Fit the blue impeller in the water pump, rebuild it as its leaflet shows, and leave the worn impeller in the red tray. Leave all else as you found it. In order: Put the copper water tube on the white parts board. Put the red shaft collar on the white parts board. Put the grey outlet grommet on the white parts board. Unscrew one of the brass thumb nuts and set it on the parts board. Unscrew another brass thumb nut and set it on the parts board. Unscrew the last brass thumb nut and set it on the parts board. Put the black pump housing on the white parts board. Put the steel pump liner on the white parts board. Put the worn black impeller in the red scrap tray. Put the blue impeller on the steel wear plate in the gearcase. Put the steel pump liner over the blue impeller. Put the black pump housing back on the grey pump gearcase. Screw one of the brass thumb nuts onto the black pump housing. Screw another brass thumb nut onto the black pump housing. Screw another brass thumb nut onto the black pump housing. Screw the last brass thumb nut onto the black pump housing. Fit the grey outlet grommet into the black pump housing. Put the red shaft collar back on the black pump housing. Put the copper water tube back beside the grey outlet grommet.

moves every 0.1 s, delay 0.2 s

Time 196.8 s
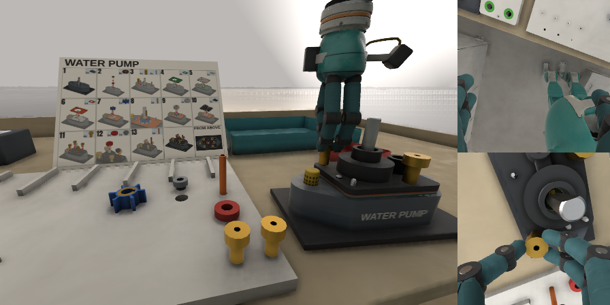C518 R538518324500600500493500400016t500484644i512517646m488517646e609459301 L410447244500600499588501548126t500575645i512426647m488426647e389423182 E471518

hold
hold
R501500500500500500500
hold
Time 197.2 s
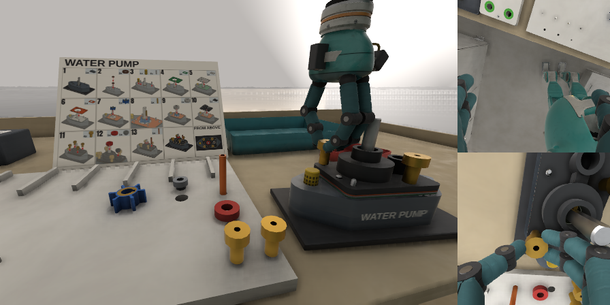C518 R537517324500600500533500406016t500484644i512517646m488517646e609460301 L410447244500600499588501548126t500575645i512426647m488426647e389423182 E471518

hold
R501500500500501499500t500511495i500492497m500491497
R501500500500505499500t500504499i500497499m500497499
R501500500500518500500t500499500i500501500m500501500
R501500500500532500500t500498500i500502500m500502500
R501500500500544500500
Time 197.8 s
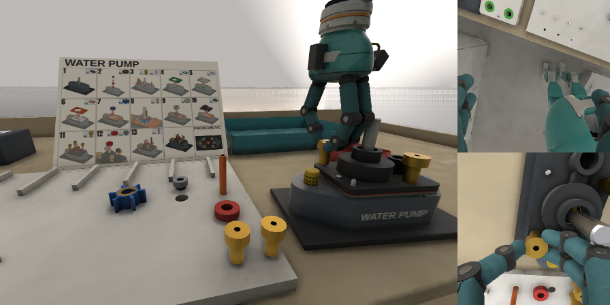C518 R538517324500600500527500404017t500483645i512517646m488518646e609460302 L410447244500600499588501548126t500575645i512426647m488426647e389423182 E471518

R501501500500553500500
R501500500500558500500e502496498
R501500499501559499500
R500500499501558499500
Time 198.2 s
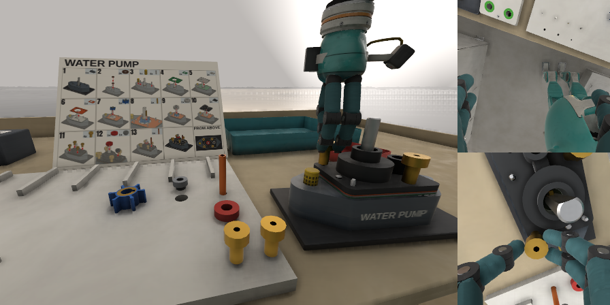C518 R538518324500600500458500409021t500481645i512519646m488520646e610459301 L410447244500600499588501548126t500575645i512426647m488426647e389423182 E471518

R500500499500558500500
R500500499500559500500m500499500
R501500500501555500500e499495499
R500500500501533500500
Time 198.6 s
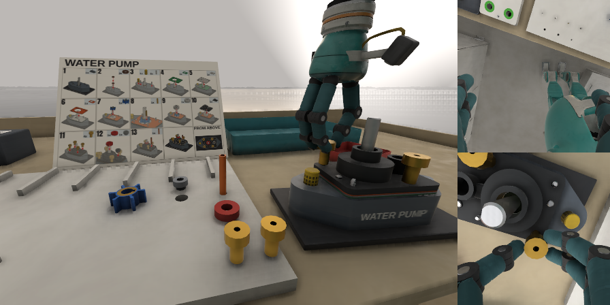C518 R538518324500600500406500465021t500481645i512519646m488520646e610459301 L410447244500600499588501548126t500575645i512426647m488426647e389423182 E471518

R500499500500512500500
hold
hold
R500500500500498500500t500502501i500501501m500497501
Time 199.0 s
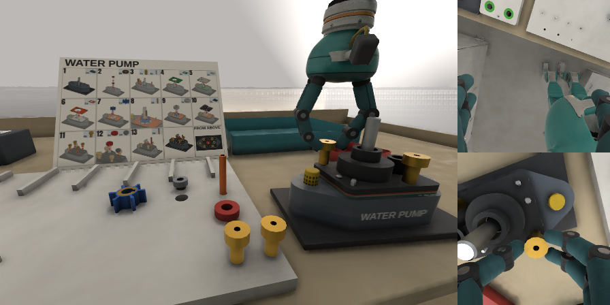C518 R538517324500600500401500517021t500481645i512519646m488519646e610457301 L410447244500600499588501548126t500575645i512426647m488426647e389423182 E471518

R500500500500497500500t500503501m500496501
R500500500500497500500t500499500i500499500m500500499
R500500500500495500500t500505498i500494498m500496498
R500501500500484500500t500507496i500493497m500494497
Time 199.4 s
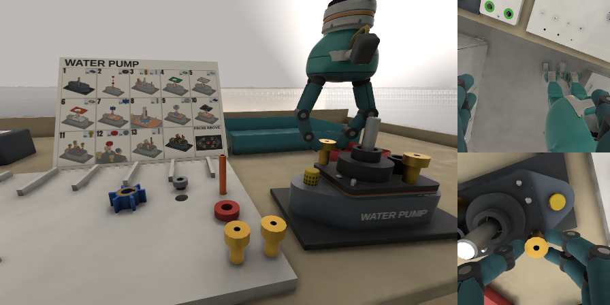C518 R538517324500600500401500514020t500482646i512520647m488518647e610457301 L410447244500600499588501548126t500575645i512426647m488426647e389423182 E471518

R500500500500471500500t500505498i500495499m500496499
R500500501500457501500t500506498i500495499m500495499
R500500501499447501500t500507497i500494498m500494498
R500499501499443500500t500509497i500493498m500493498
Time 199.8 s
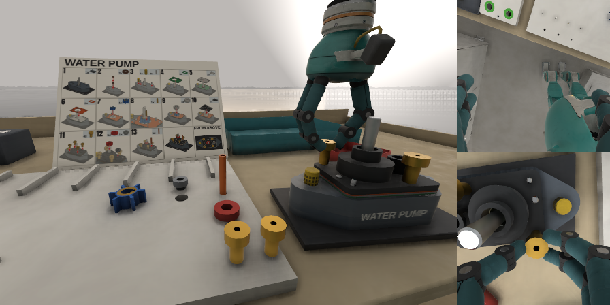C518 R538518324500600500401500490017t500484644i512518646m488517646e610458301 L410447244500600499588501548126t500575645i512426647m488426647e389423182 E471518

R499500501500442500500t500510496i500492497m500491497
R499500500500441500500t500512495i500491497m500490496e498499501
R499500500500441500500t500512495i500490497m500489496
R499500500500442500500t500514495i500489497m500488496
